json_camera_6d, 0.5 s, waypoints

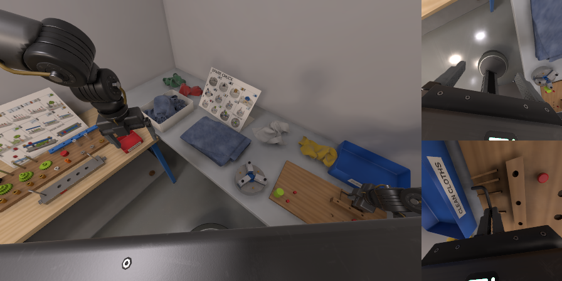R 678 270 674, 23 32 92, -58 80 -14, 5. L -259 0 489, 0 60 80, 96 -22 16, 110. Base. Camera 760, 0 -60 -80
{"right": {"position": [0.678, 0.270, 0.674], "rotation": [0.781, 0.500, -0.375, -0.580, 0.803, -0.137], "gripper": 0.005}, "left": {"position": [-0.259, 0.000, 0.489], "rotation": [-0.277, -0.768, 0.577, 0.961, -0.223, 0.164], "gripper": 0.110}, "base": [0.000, 0.000, 0.000]}

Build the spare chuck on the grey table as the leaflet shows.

{"right": {"position": [0.586, 0.212, 0.682], "rotation": [0.497, 0.696, -0.518, -0.868, 0.399, -0.296], "gripper": 0.000}, "left": {"position": [-0.259, -0.001, 0.490], "rotation": [-0.277, -0.768, 0.578, 0.961, -0.223, 0.163], "gripper": 0.110}, "base": [0.000, 0.000, 0.000]}
